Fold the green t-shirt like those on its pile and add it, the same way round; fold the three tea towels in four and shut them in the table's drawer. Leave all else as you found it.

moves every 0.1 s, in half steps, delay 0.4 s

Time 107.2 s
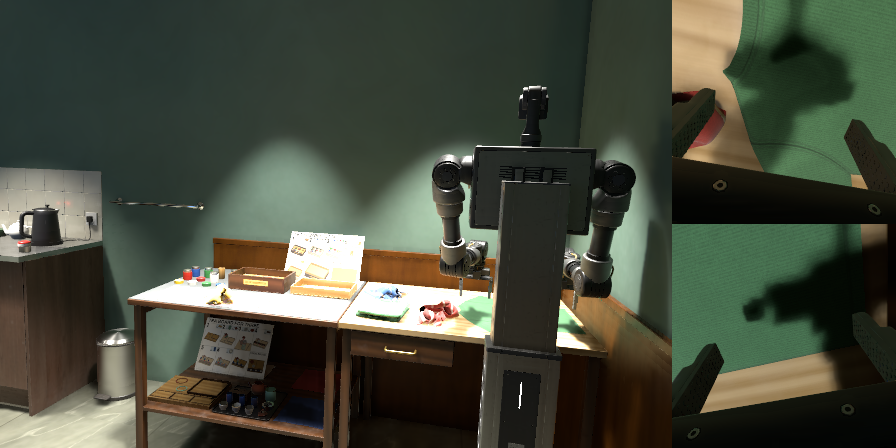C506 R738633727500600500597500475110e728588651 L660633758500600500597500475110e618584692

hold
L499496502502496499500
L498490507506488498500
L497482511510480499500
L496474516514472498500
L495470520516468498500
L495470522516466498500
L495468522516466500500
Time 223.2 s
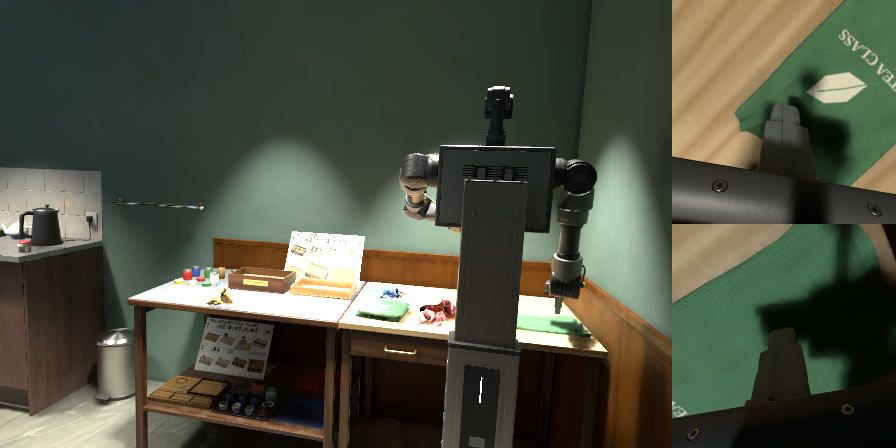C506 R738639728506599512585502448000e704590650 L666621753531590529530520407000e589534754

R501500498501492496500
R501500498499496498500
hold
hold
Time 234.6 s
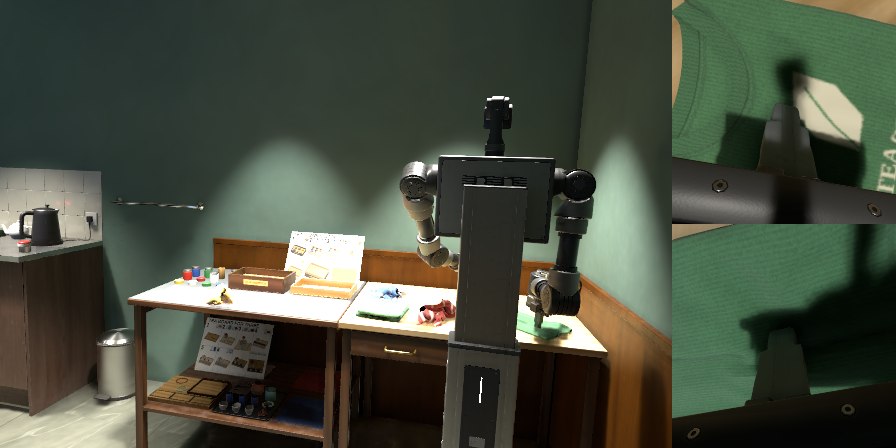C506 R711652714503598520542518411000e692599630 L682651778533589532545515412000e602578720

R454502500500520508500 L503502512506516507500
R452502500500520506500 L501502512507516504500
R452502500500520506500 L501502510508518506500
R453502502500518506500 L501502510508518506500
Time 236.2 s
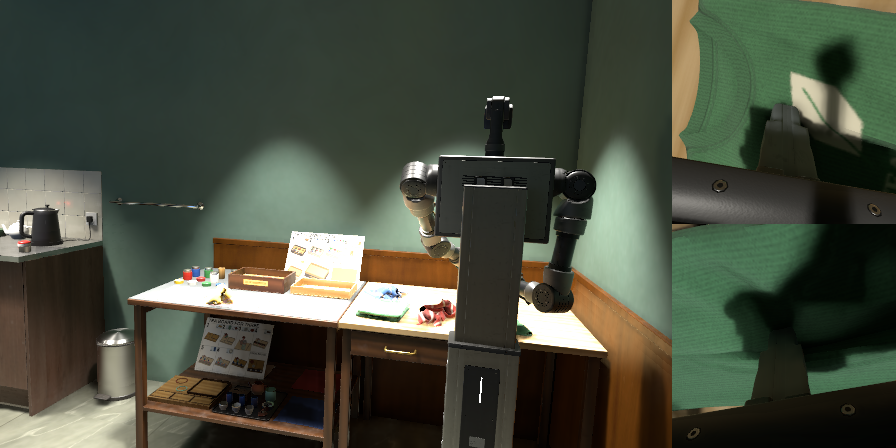C506 R674652715494598520485519403000e687599635 L683651784535587534493538408000e606569729

hold
hold
hold
R501502502
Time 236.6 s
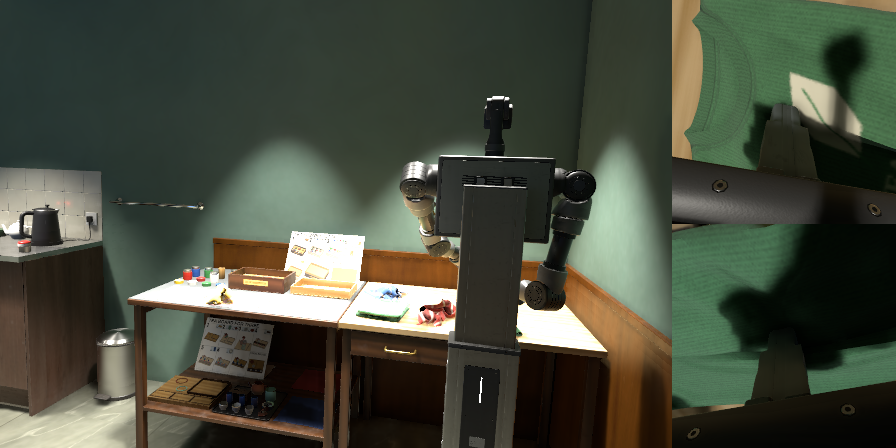C506 R667652716493598520475518405000e682598637 L684651784535587534484541410000e606568730

hold
R504502499
R510500497 L502504499
R515502494 L504502499
R519502493 L506502498
R523502492 L508502498
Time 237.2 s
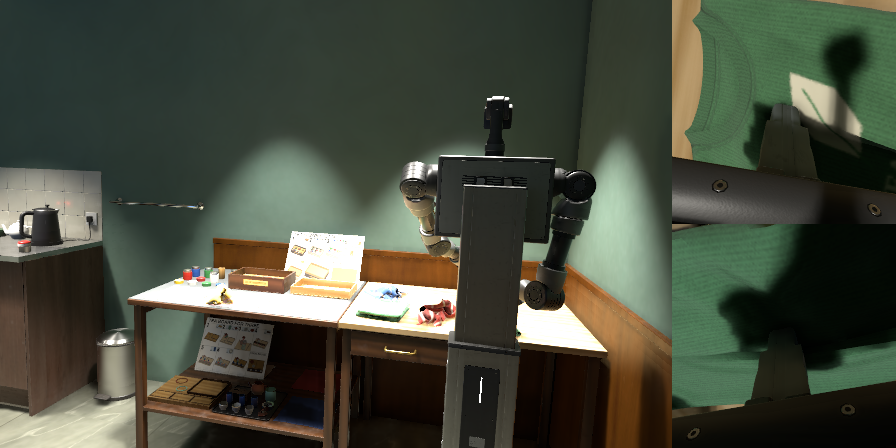C506 R666652717493598520474517405000e681598638 L684651784535587534483541410000e607568730

R523502492 L508502498
R517502494 L508502498
R514502496
R508502498
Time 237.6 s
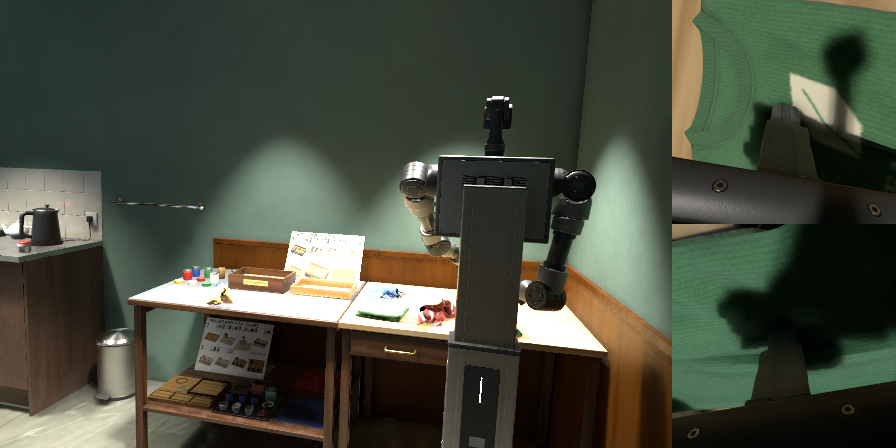C506 R668652716493598520475517405000e682598637 L684651784535587534483541410000e607568730

hold
hold
hold
R501488504500500500510 L501488496500500500510
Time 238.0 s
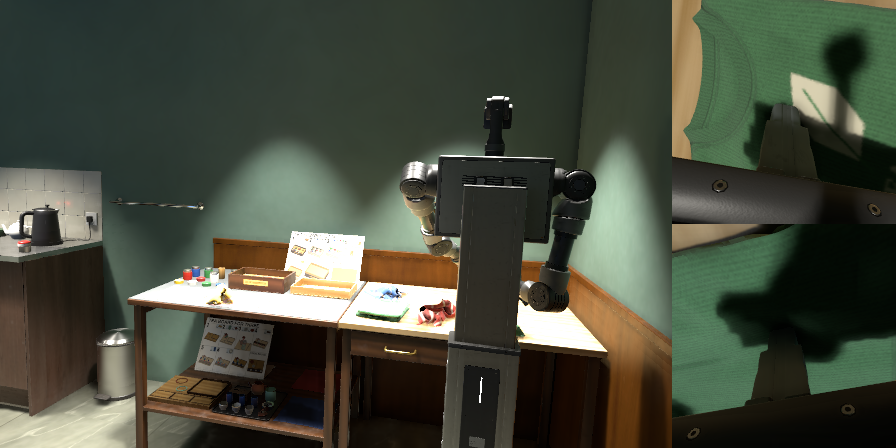C506 R672652714493598520475517405000e683598635 L685651784535587534483541410000e608567730

R502472508500500500511 L498474492500500500511
R505456513e614504549 L495456489
R508448514500500500520e622496557 L490448486498500499522
R523456519498500501500e582492547 L476458479491502498500
R536470528497500503513 L462474473485504498513
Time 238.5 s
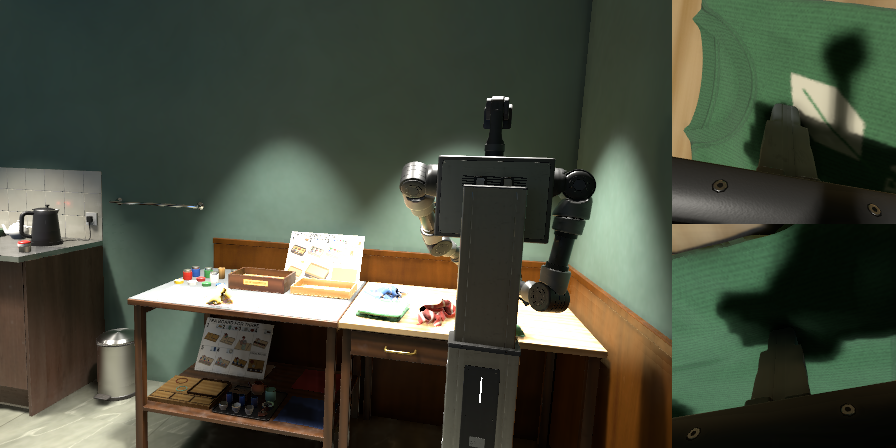C506 R672652714493598520474517405000e685598635 L685650784535587534483541410000e607568730

R544476534497500505500 L450482468482504496500
R545480536499500504513 L450484468481504497513
R545480536499500502500 L450486468481504497500
R549480537499498502513 L452484467481506497513
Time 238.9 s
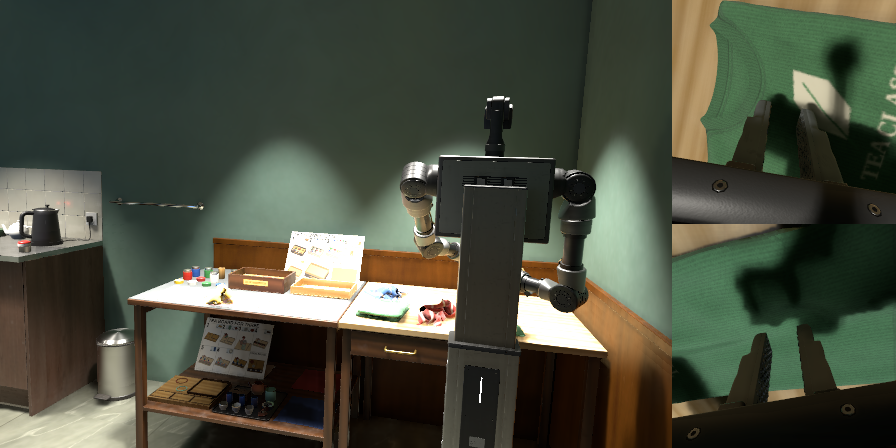C506 R674643717493598520474518405023e706598645 L683641781536588532483539410024e598571732

R551480538499498502500 L452486465481506497500
R544482534499500502506 L455486468481504499505
R534484528499500502500 L462488473483504498500
R525490518 L472492480487502499500
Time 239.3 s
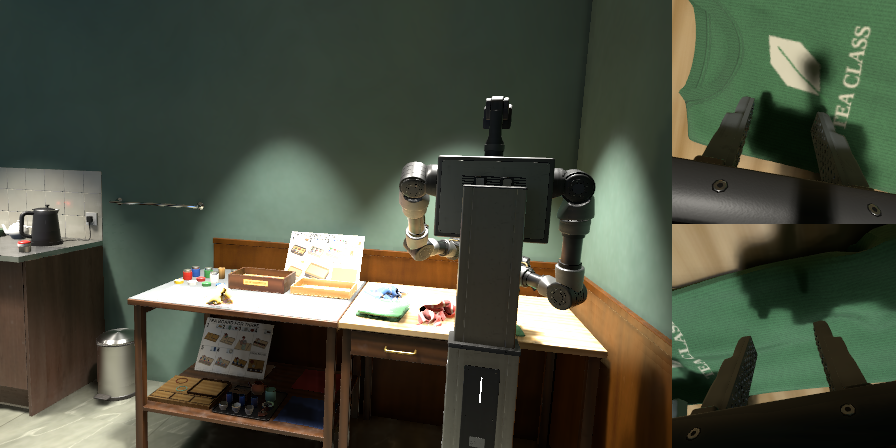C506 R683638724491598518474515405049e706598649 L672637775538590519481528406050e588574731

R513494509 L486496487
hold
R502500499 L499500498498502501500
hold
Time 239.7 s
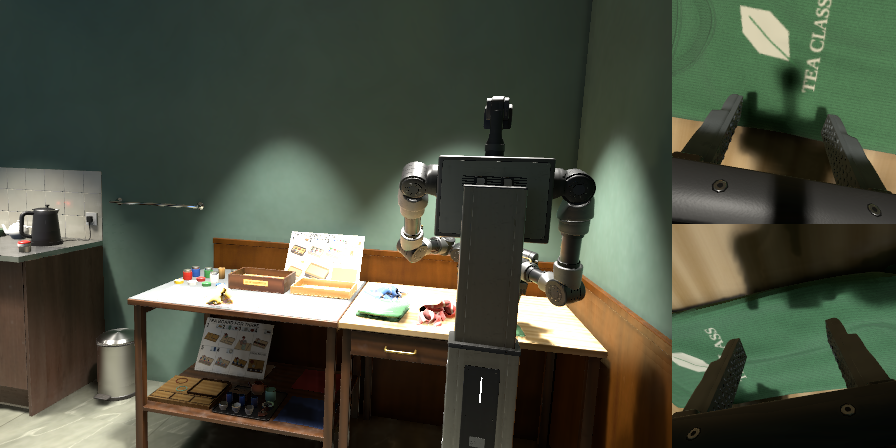C506 R693634731488598517474514404068e707596655 L663634768540591507478517404068e582575731

hold
L500500500
hold
R500500500e486504493
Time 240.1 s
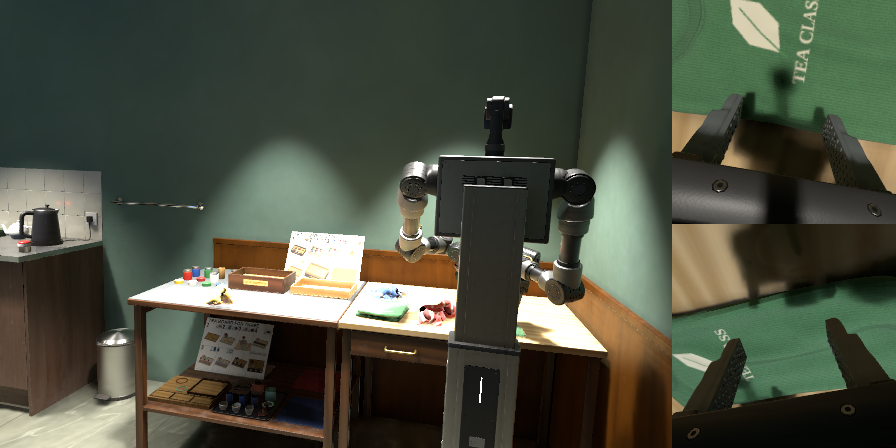C506 R695634733488598517474514404068e707596656 L661634767540591504478514403068e581575731

Re476506486
Re473506482
R499502504498500501500e475504490 L499502496
R499514519493498498500e474498513 L500514484495498503500
